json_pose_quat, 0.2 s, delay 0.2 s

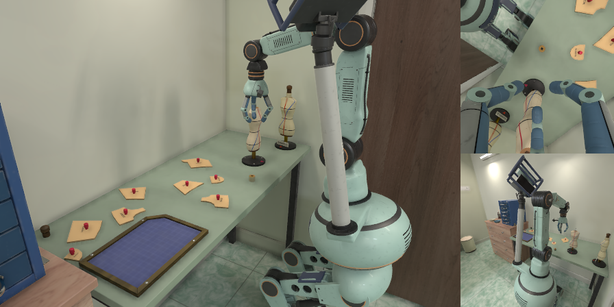R 312 -6 246, -1 -1 -100, 99 16 -1, 44, tips 0 -31 146, 25 15 146, -26 15 145. Base. Camera -317 1100 631, 52 -76 -39, -83 -56 0
{"arm": {"position": [0.312, -0.006, 0.246], "rotation": [0.002, -0.647, -0.763, 0.006], "gripper": 0.044, "thumb": [0.000, -0.031, 0.146], "index": [0.025, 0.015, 0.146], "middle": [-0.026, 0.015, 0.145]}, "base": [0.000, 0.000, 0.000]}

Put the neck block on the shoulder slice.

{"arm": {"position": [0.298, 0.030, 0.136], "rotation": [0.003, -0.637, -0.771, 0.002], "gripper": 0.048, "thumb": [0.000, -0.032, 0.146], "index": [0.027, 0.016, 0.147], "middle": [-0.028, 0.017, 0.147]}}
